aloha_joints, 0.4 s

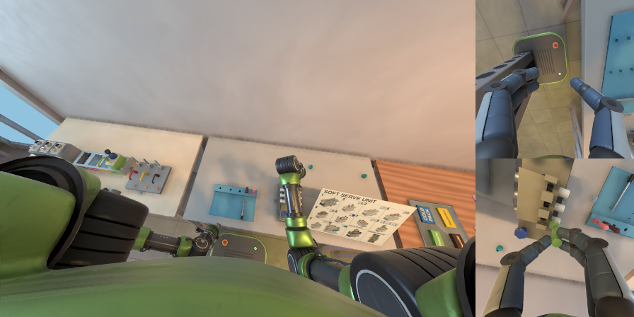R joints -14 -3 109 -40 -97 -106, 455 -201 233, 0 1 -100, -36 93 1, 7, tips 0 -12 145, 12 11 146, -12 12 146. L joints -91 -45 110 -45 -62 -83, 148 148 78, 0 0 -100, 97 -26 0, 48, tips 0 34 146, 12 -32 147, -12 -32 146. Torso joints 838. Base. Camera 99 12 1022, 50 8 -86, 16 -99 0
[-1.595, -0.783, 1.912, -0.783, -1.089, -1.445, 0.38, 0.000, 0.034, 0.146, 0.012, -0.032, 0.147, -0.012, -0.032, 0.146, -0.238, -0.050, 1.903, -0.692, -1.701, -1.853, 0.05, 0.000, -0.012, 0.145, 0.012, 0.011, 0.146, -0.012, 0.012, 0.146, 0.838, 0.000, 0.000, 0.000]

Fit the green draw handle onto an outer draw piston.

[-1.595, -0.783, 1.912, -0.783, -1.089, -1.445, 0.39, 0.000, 0.034, 0.146, 0.012, -0.033, 0.146, -0.012, -0.032, 0.146, -0.234, -0.051, 1.900, -0.696, -1.697, -1.854, 0.00, 0.000, -0.006, 0.142, 0.012, 0.005, 0.144, -0.012, 0.005, 0.144, 0.838, 0.000, 0.000, 0.000]
